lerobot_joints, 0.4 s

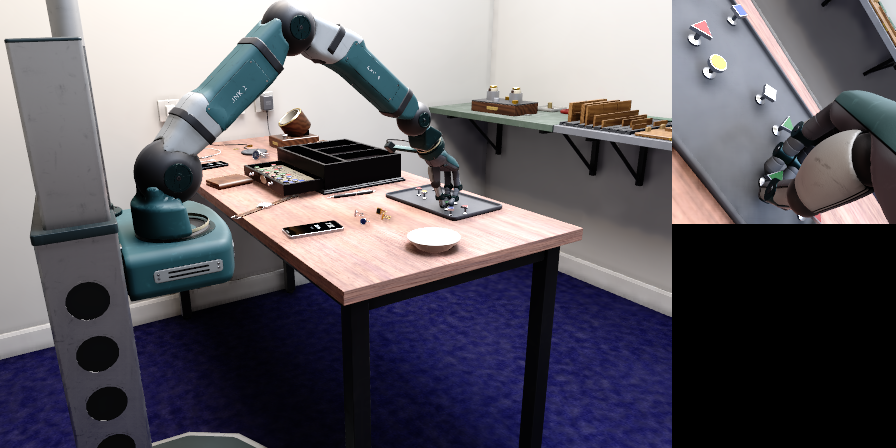R joints -8 41 88 15 -12, 710 96 27, 1 -12 -99, 96 29 -3, 5, tips 15 37 125, 22 58 126, 5 56 125. Torso joints 469. Base. Camera -80 -1011 419, 39 87 -31, 91 -42 -3
{"j1.pos": -7.7, "j2.pos": 41.0, "j3.pos": 88.2, "j4.pos": 14.9, "j5.pos": -11.9, "grip.pos": 5, "thumb_x.pos": 14.7, "thumb_y.pos": 36.6, "thumb_z.pos": 124.9, "index_x.pos": 21.7, "index_y.pos": 57.6, "index_z.pos": 125.7, "middle_x.pos": 4.5, "middle_y.pos": 55.7, "middle_z.pos": 125.2, "t1.pos": 469.0, "forward.pos": 0.0, "left.pos": 0.0, "turn_left.pos": 0.0}

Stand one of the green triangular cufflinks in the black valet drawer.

{"j1.pos": -7.7, "j2.pos": 39.6, "j3.pos": 88.1, "j4.pos": 16.4, "j5.pos": -11.9, "grip.pos": 0, "thumb_x.pos": 16.0, "thumb_y.pos": 42.6, "thumb_z.pos": 122.7, "index_x.pos": 20.7, "index_y.pos": 52.7, "index_z.pos": 123.8, "middle_x.pos": 4.5, "middle_y.pos": 53.5, "middle_z.pos": 124.5, "t1.pos": 469.1, "forward.pos": 0.0, "left.pos": 0.0, "turn_left.pos": 0.0}
